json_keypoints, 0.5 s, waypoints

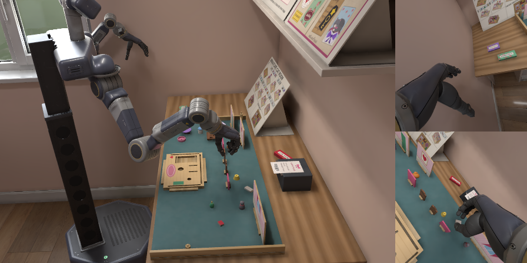R 417 -579 968, 0 0 -100, 100 0 0, 17, tips 15 31 124, 23 62 125, 6 62 125, -10 40 66, -22 39 59. L 367 366 1091, 0 0 -100, -100 0 0, 96, tips 15 12 123, 21 -106 124, 4 -106 125, -13 -107 122, -28 -104 102. Base. Camera -133 -1566 1697, 35 80 -49, 90 -42 -4
{"right": {"points": [416.9, -579.2, 1087.5, 398.9, -578.8, 967.5, 435.5, -578.7, 967.6], "thumb": [15.2, 30.8, 124.2], "index": [23.3, 62.5, 125.0], "middle": [6.0, 62.3, 124.8], "ring": [-10.0, 39.9, 65.8], "little": [-21.7, 39.1, 59.3]}, "left": {"points": [367.0, 366.2, 1211.2, 308.7, 366.1, 1091.3, 424.7, 366.1, 1091.0], "thumb": [15.1, 12.0, 123.1], "index": [21.1, -105.7, 124.2], "middle": [4.0, -106.2, 125.3], "ring": [-12.5, -106.9, 121.5], "little": [-28.1, -104.4, 102.2]}, "base": [0.0, 0.0, 0.000]}

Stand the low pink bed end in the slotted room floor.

{"right": {"points": [437.4, -545.8, 986.8, 401.8, -579.3, 875.7, 435.6, -594.4, 875.6], "thumb": [15.3, 30.4, 124.1], "index": [23.3, 62.7, 125.0], "middle": [6.0, 62.4, 124.9], "ring": [-10.1, 40.2, 65.8], "little": [-21.3, 38.9, 59.6]}, "left": {"points": [367.3, 367.3, 1210.7, 309.1, 367.1, 1090.8, 425.1, 367.2, 1090.6]}}
